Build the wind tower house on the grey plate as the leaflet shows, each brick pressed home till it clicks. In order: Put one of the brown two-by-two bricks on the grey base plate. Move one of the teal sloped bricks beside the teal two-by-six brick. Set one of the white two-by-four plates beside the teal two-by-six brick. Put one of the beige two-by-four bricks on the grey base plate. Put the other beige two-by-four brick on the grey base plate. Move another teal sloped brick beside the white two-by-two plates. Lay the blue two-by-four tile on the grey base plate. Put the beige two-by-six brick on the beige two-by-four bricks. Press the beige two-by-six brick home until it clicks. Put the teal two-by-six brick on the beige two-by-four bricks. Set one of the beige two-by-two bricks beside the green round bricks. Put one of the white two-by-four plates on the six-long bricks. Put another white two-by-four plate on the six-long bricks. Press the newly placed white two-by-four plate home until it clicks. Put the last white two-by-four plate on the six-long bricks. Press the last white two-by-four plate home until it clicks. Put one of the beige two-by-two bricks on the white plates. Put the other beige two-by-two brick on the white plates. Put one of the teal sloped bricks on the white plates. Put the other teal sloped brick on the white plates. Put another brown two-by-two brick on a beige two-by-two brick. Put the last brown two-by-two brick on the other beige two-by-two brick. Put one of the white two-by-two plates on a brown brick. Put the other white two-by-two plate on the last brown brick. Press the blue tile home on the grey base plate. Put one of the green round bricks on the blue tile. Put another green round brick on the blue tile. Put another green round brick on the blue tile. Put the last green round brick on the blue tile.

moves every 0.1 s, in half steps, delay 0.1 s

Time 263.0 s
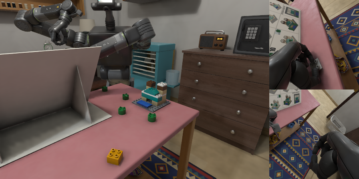C521 R399519470500600500447500415000t518540604i520553606m506544565r490542558l478541553e337486505 L428577414500600500553500585007t518469606i518437607m506456570r490460562l479461555e513500452

Rt502512493i502489493m500500497r500501497 L502498502t500496498m500500497l500500498
Rt502507496i502493496l500501498 L502478502t500495498i501506498m500500497r500499497l500499498
Rt501502499i501498499m500500497r500501498l500501498 L504450500i501507498m500500497l500499498
Rt500497501i499502501m500501497r500501498l500501498 L514416502t500494497i501507497m500500497r499499498
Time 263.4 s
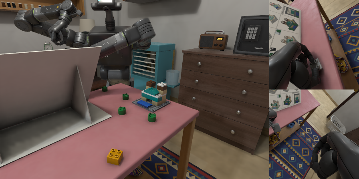C521 R399519470500600500447500415000t518542604i521552606m506544564r490543557l478541552e337486505 L428576414500600501553500585007t518469606i518437608m506456566r491460559l479460553e514500452

Rm500501500r500500499l501500500 L526392503500502500500m500499498l500499499e536436519
Rm500500503r500499502l501499502 L550386505500504500500t501493497i502508496r499499499
Rt500503498i500497498m500499505r500499504l501499503 L574396508500506500500t501492497l500499499
Rt501511494i501490494 L600418510500506500500t501491496i502509495r500498499
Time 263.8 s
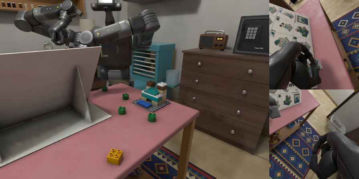C521 R399519470500600500447500415000t518540605i520554607m506545563r490543556l478541551e337487504 L433556414500600500554500584007t518469606i518438608m506456563r490459557l478459551e521489455

Rt503517489i503485489m500500501r500500501 L616442511502508500500t501490496i502510495e613476535
Rt503514491i503487491m500501497r500501498l500501498 L626464511502510500500e619490541
Rt502509495i502491495m500500497 L630478513500510500500e621504547
Rt501505498i501496498m500500497r500501498 L636490513502510498500t501490495e619520551
